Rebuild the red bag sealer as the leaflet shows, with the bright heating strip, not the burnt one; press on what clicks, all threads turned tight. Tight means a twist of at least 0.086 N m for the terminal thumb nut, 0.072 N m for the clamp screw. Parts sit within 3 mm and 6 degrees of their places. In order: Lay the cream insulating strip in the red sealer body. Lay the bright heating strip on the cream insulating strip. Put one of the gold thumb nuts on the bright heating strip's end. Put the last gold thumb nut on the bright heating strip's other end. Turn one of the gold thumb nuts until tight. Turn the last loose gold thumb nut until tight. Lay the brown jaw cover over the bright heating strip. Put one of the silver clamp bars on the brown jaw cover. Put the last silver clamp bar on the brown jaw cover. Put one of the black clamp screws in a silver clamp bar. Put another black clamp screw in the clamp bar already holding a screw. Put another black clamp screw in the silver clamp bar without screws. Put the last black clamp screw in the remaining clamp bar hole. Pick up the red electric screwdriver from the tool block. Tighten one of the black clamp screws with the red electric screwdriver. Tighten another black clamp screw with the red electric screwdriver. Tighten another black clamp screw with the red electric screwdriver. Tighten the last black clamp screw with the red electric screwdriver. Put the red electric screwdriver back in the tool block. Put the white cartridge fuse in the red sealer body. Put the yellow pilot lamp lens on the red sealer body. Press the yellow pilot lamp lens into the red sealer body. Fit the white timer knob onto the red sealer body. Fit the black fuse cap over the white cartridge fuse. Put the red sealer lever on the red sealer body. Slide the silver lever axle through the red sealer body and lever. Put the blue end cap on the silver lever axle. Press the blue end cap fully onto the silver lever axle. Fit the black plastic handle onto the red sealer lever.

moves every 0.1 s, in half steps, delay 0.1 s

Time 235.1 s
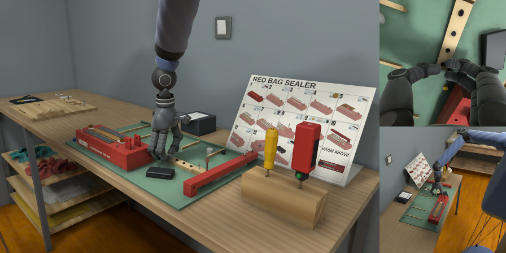C517 R481590473503600505448506415005t500486658i515513660m485514660e499442382

Rt500503500m500495500
Rt500499499i500501500m500495500
Rt500501499i500499500m500500499
Rt500501498i500499499
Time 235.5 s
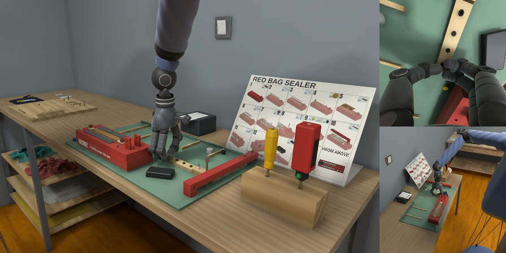C517 R481590473503600505448506415000t500487659i515511660m485508660e499442382

R497494499t500502499i500498500m500501500
R497488499
hold
R496494502
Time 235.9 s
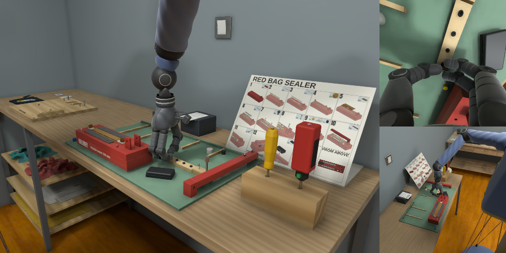C517 R481589473503600505448506415000t500487658i515511660m485509660e499441382

hold
hold
hold
R498488501
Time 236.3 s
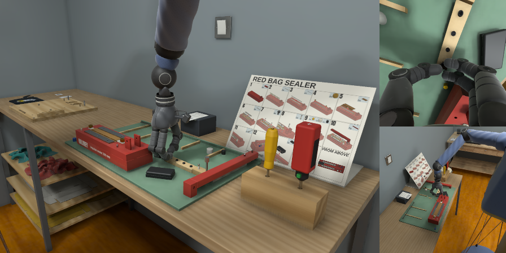C517 R481589473503600505448506415000t500487658i515511660m485509660e499441382

R498476501
R498458501
R495442502498502501500e505466496
R474430516498504501500e503462512
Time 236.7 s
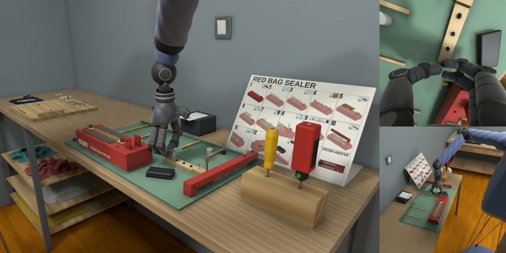C517 R481583473503600505448506415000t500487658i515511660m485509660e500436380

R450432531498506501500e501466530
R428452545498508501500t500501500i500497498
R412476553496508502500
R405488558496508502500
